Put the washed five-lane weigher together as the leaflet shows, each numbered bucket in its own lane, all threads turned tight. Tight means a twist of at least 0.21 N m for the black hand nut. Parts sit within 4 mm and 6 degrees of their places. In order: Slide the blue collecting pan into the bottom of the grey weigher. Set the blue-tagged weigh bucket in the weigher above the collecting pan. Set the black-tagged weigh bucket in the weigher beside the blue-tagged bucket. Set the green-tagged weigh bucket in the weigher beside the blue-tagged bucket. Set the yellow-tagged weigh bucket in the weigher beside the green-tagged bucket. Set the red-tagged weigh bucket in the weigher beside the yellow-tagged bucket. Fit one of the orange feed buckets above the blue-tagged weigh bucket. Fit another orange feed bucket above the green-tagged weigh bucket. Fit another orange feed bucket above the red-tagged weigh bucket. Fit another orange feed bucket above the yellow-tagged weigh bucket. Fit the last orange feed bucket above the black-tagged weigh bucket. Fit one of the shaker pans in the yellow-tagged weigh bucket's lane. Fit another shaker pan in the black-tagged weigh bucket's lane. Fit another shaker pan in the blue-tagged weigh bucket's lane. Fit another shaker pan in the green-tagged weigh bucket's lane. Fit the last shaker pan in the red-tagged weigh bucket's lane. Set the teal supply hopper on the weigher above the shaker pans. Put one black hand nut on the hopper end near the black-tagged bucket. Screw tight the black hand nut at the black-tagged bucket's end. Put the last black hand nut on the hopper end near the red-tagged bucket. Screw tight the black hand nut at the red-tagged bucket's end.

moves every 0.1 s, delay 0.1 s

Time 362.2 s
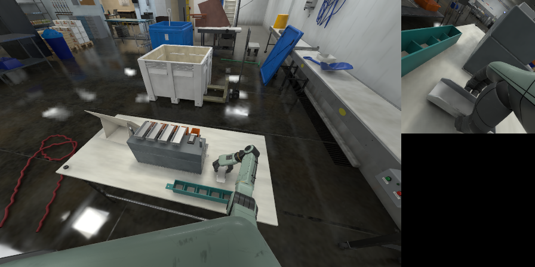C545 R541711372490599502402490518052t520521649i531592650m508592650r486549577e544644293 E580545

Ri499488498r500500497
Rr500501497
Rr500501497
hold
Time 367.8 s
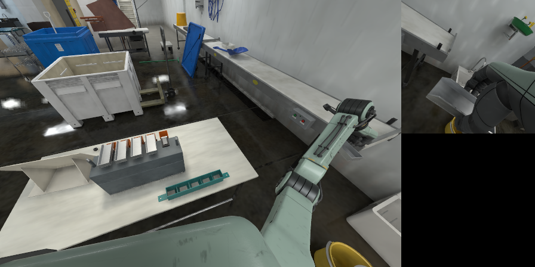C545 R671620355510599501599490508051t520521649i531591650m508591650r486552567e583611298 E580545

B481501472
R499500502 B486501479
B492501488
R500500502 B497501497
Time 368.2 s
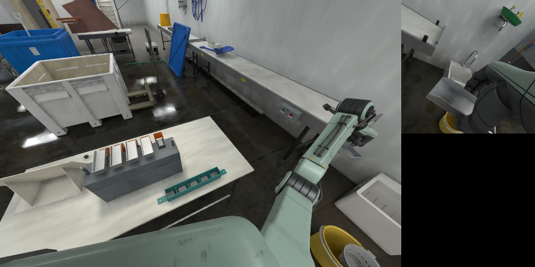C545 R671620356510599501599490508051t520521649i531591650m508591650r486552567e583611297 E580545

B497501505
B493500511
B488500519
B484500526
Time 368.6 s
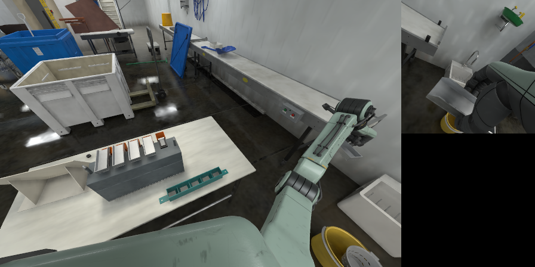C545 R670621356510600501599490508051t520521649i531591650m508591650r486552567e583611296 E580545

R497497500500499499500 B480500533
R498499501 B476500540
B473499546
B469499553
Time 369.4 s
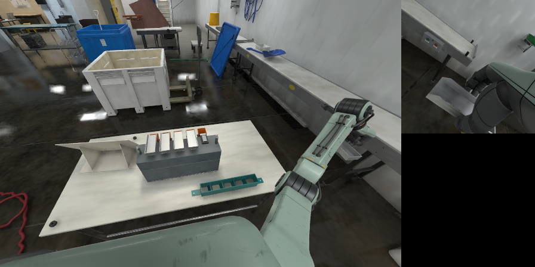C545 R670621356511599501599489509051t521521649i531591650m508591650r486552567e586611295 E580545

B458497569
R498498500 B457497569
B456497569
B456497570
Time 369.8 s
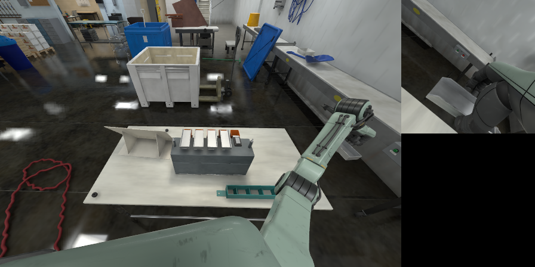C545 R670621357511599501599489509051t521521649i531591650m508591650r486552567e587611294 E580545

B456496570
B457496568
B458497564
B460497560
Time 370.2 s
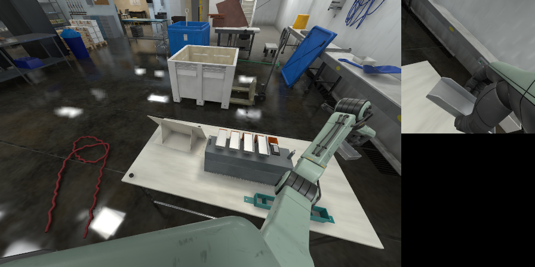C545 R670621357511599501599489509051t521521649i531591650m508591650r486552567e586611295 E580545

B462497558
B464497555
R501499499 B467498550
B470498545
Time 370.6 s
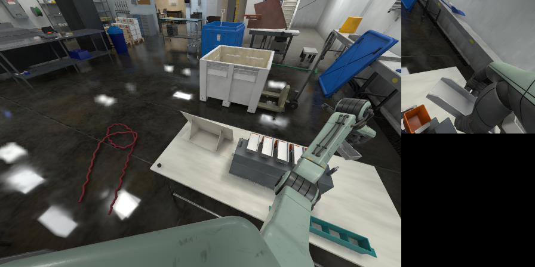C545 R670620357511599501599489509051t521521649i531591650m508591650r486552567e586611295 E580545

R501499498t500519497i499491499 B473498540
B476498535
B480499529
R501499499 B485499523
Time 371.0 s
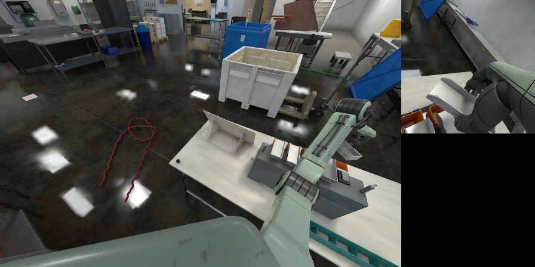C545 R670620356511599501599489509051t520521649i531591650m508591650r486552567e584611296 E580545

R502500498 B489499518
R503500498 B493499512
hold
hold
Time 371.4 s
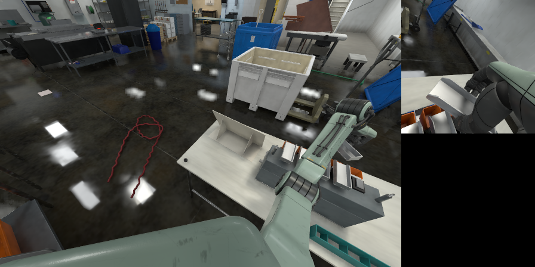C545 R671620356511599501599489509051t520521649i531591650m508591650r486552567e583611296 E580545

hold
hold
R499499500
hold
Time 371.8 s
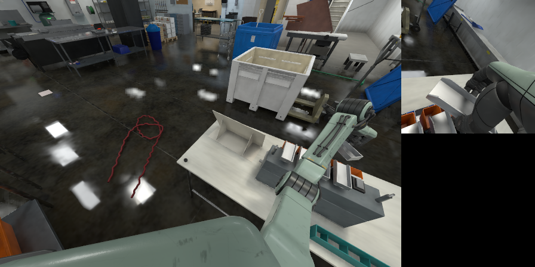C545 R671620356511599501599489509051t520521649i531591650m508591650r486552567e582611296 E580545

hold
hold
E499500
E486500
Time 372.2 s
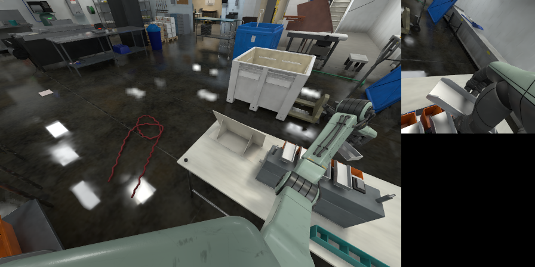C545 R671620356511599501599489509051t520521649i531591650m508591650r486552567e582611296 E580545

E459500
E425500
E394500
E372500
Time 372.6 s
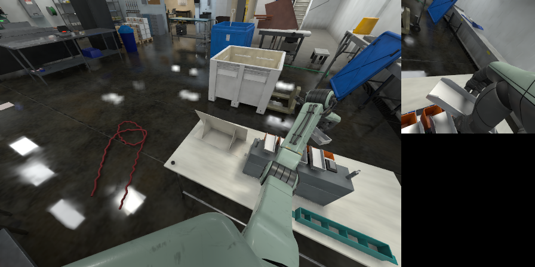C545 R642620387510599503595489529051t520521649i531591650m508591650r486552567e568611311 E568545

E362500
E366500
E384500
E414500
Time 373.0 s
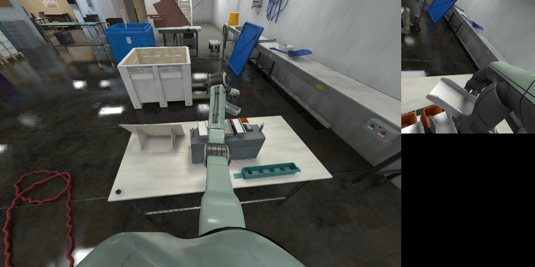C545 R533620436507599508563489577051t520521649i531591650m508591650r486552567e513611332 E535545

E450500
hold
hold
hold
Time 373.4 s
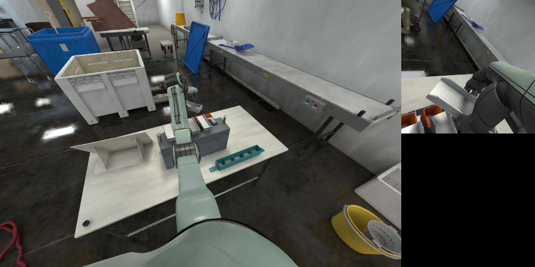C545 R485620437505599510544489589051t520521649i531591650m508591650r486552567e489611331 E522545

hold
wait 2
R507499500500504500500
R517499500499508500500
R529500502498514501500
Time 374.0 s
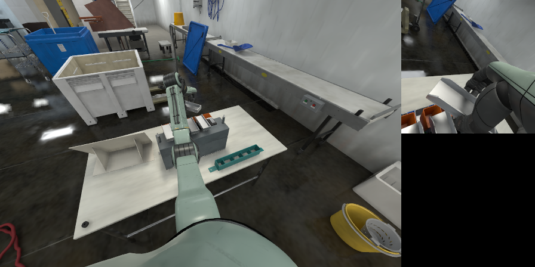C545 R485621437505599509546489588051t520521649i531591650m508591650r486552567e489611331 E521545

R539502504498519501500
R549502506499523500500
R553500508500526500500
R549501505500524499500
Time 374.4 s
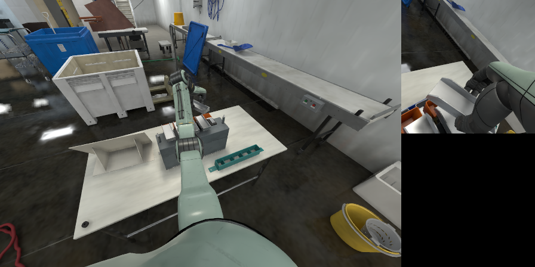C545 R502622439506600505568492573051t520521649i531591650m508591650r486552567e494605335 E521545

R541505502500520498500
R531516500501515498500
R523528499501511499500
R515538498500507499500
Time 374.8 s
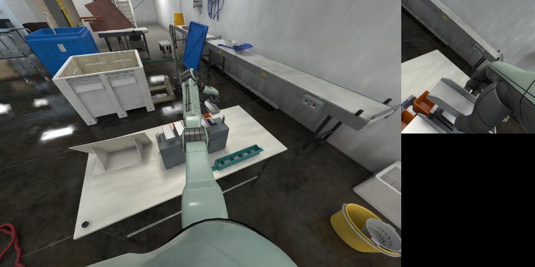C545 R520625441508600504587491548051t520521649i531591650m508591650r486552567e499597338 E521545

R508539499501504499500
R503531499
R501519499
R500508499
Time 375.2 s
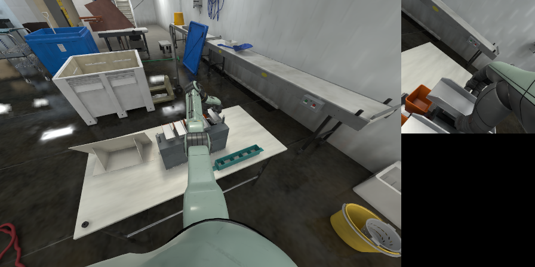C545 R525641440509600504590490542051t520521649i531591650m508591650r486552567e501602337 E521545

R500502499
hold
hold
hold
R500501500
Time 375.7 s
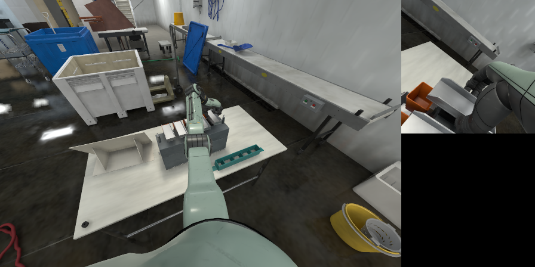C545 R525643440509599504590490542051t520521649i531591650m508591650r486552567e501603336 E521545

R501504500500501500500
R501505501
R500504501
R500504500500500499500
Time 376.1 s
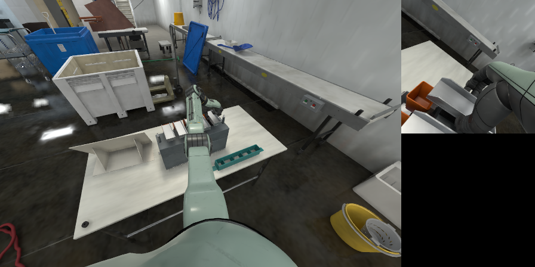C545 R525645440509599504591490541051t520521649i531591650m508591650r486552567e501603337 E521545

R500505499
R500505500
R500504500
R500504500
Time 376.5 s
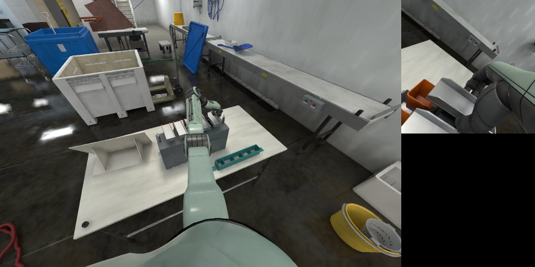C545 R525648441510599504591489541051t520521649i531591650m508591650r486552567e501603337 E521545

R500505499
R500504499
hold
R500501500
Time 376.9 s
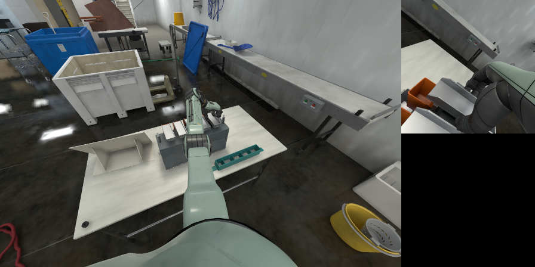C545 R525649441510599504591489541051t520521649i531591650m508591650r486552567e501603337 E521545

hold
hold
R500501500t501510499i500496500m500495499
Rt501500500i500499500m500499500
Rt500499500i500501500m500501500
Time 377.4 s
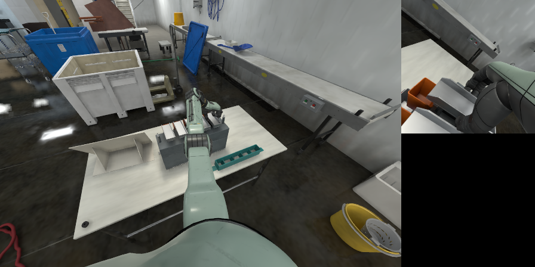C545 R525649441510599504591490541052t520520649i531591651m508591650r486552567e501603337 E521545

hold
Rt500499500i500501500m500501500
Ri500501500m500501500
Rt500494500i500505500m500505500r500500501
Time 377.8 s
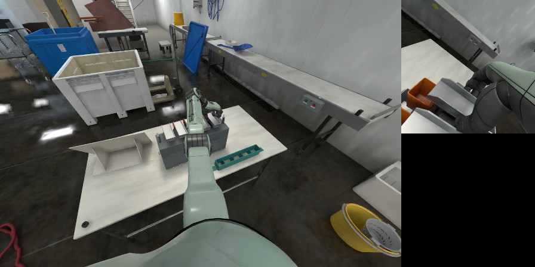C545 R525649441510599504591490541054t520519649i531592650m508592650r486552567e501603337 E521545

Rr500498505
Rt499494499i500503499m500503499r500499506
Rt499494499r500499506
Rr500499506
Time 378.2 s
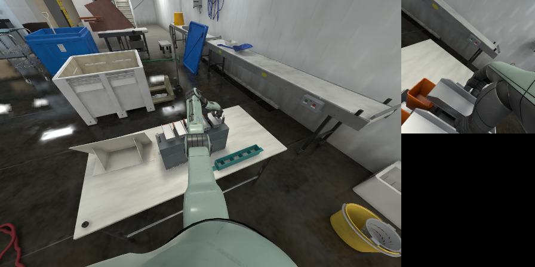C545 R525649441510599504591490541060t520518649i531597650m508597650r486551572e501603337 E521545

Ri499500500r500498505
Rt499494500r500498504
Rr500499503
Rt499493500
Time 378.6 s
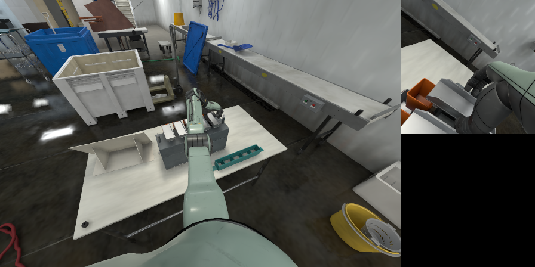C545 R525649441510599504591490541060t520518648i530597650m508597649r486549579e501603337 E521545

hold
hold
R498494499t498493500
R499484500500500500500
R500473500500499500500
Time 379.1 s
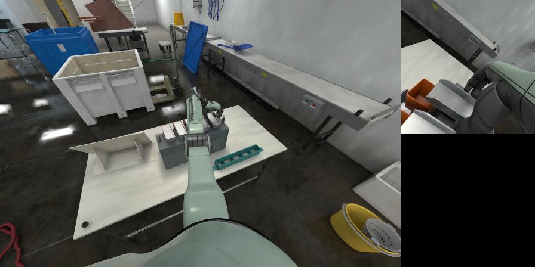C545 R525646441510599504591490541065t519513649i530597650m508597649r486548580e501602337 E521545

R504466499500498500500
R513465495500495500500t501503500
R522468491499492499500t501505500
R531481488498488499500
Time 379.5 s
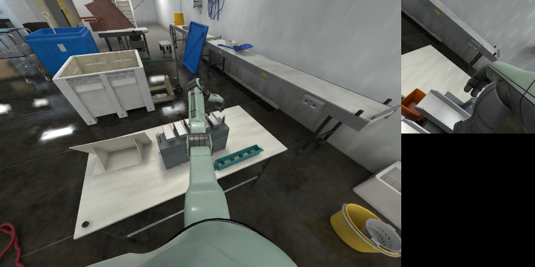C545 R529633439510599504588490546066t519512649i530597650m508597649r486548580e503603337 E521545

R537494486498486499500
R543509483498481499500
R548522481498475499500
R547534480498471500500
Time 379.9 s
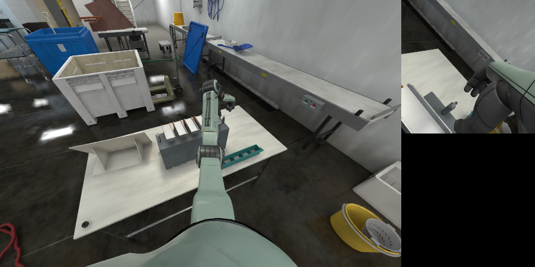C545 R546633433511599504573490568062t519515649i530597650m508597649r486548580e514615331 E521545

R542541479499469501500
R534545478499468501500
R527546477498467502500
R522547474498468503500
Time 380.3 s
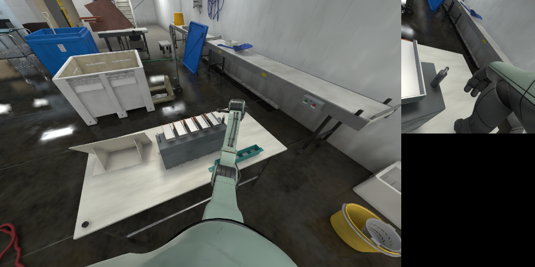C545 R563651424508600505533492594062t519515649i530597650m508597649r486548580e529631318 E521545

R519548471498469503500
R518550469497470503500
R517550468497472503500
R515551469497474503500
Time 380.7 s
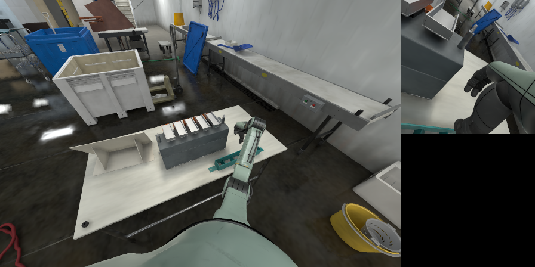C545 R571672411503600504487497599062t519515649i530597650m508597649r486548580e540639306 E521545

R512548473497478502500
R509541479498484501500
R505530487498490501500
R502518494499495501500
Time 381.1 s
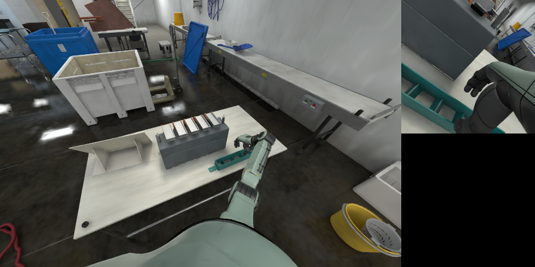C545 R576691400500600501458500591062t519515649i530597650m508597649r486548580e547640301 E521545

R501507498
hold
hold
hold
Rt500498501i500503501m500501501
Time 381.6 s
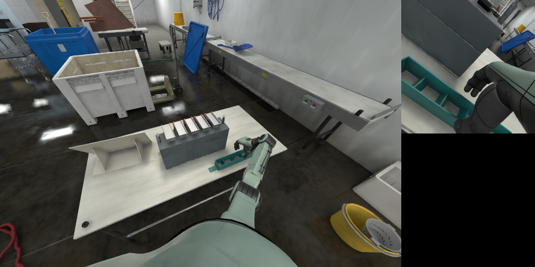C545 R576694399500600500456500590062t519515649i530597650m508597649r486548580e548639302 E521545

Rt500490501i499511502m499508501r500498513
Rt500480501i498522501m498518502r499509542
Rt501477499i497522499m498523500r497550563
Rt501482497i498513498m498521499r498571550
Ri499507498r499562522
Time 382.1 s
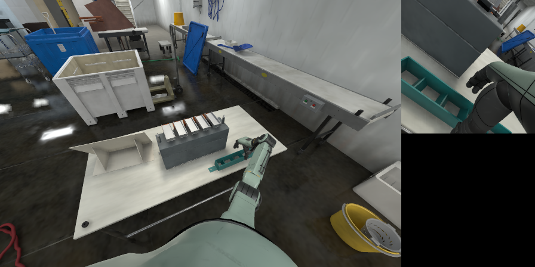C545 R576694399500600500456500590101t519496650i529618651m507614651r485558624e548639302 E521545

Rt500496499r500535501
Rr500514498
Rr500507499
Rt500503501i500499501m500499500r500500499
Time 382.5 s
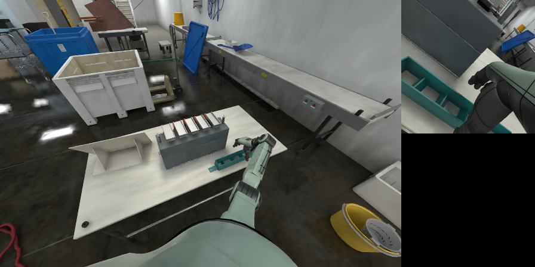C545 R576694399500600500456500590115t520487647i528625649m505626650r484623646e548639301 E521545

R500502501t500505501r500499500
R499505502500501500500t500512503i500496501m500497500r500495500
R499506502t500501500i500496501r500498500
R499506501500501499500t500501500i500494501m500495500r500495500
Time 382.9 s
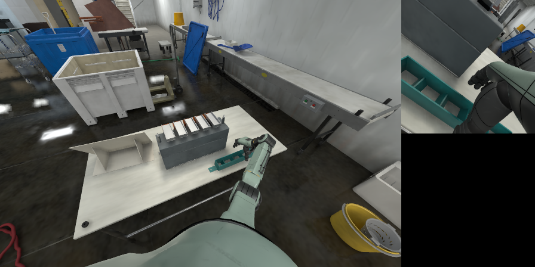C545 R576695399500600500456500590112t520493649i528623649m505625650r484623645e548639302 E521545

R499506502500501499500t500500499i500495500m500495500r500496500
R498508501500501500500t500504500i500496500m500495500r500495500
R499509502500501500500i500497500m500495500r500495500
R499510501500501500500t500504500i500496500m500495500r500495500
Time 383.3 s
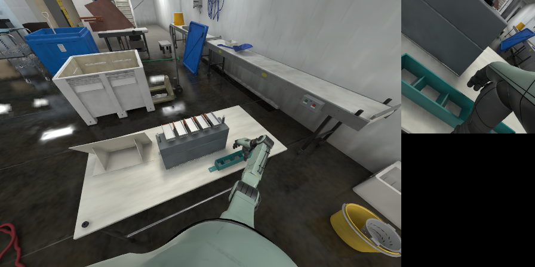C545 R576698400500600500458500591103t520496649i527616650m505619650r484617645e547639302 E521545

R499512501500501500500t500504500i500496500m500495500r500496500
R499514501i500497500m500495500
R500513501t500503500m500499500
R500511500t500510501i500495501m500497500
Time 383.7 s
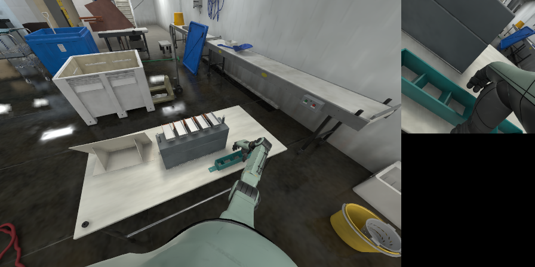C545 R575704401500600499459500591093t520500649i527612650m506613650r484612645e547639302 E521545

R500507499t500501500i500499500m500499500
Rt500503500i500498500m500498500
Rt500495499i500502499m499500500
Rt500498499m500499500r500498500
